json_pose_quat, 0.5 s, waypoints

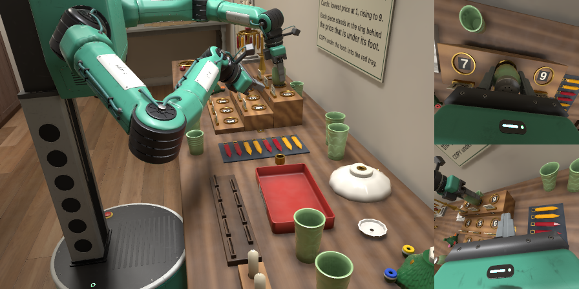R 561 -158 948, 74 42 -52, 25 -90 -36, 0. L 698 84 898, 17 -1 -99, -1 -100 1, 50. Base. Camera 304 -1229 1313, 9 89 -46, 99 -14 -6
{"right": {"position": [0.561, -0.158, 0.948], "rotation": [0.221, -0.872, -0.035, -0.434], "gripper": 0.000}, "left": {"position": [0.698, 0.084, 0.898], "rotation": [0.005, 0.996, -0.004, 0.086], "gripper": 0.050}, "base": [0.000, 0.000, 0.000]}

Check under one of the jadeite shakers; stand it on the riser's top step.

{"left": {"position": [0.698, 0.085, 0.888], "gripper": 0.038}}
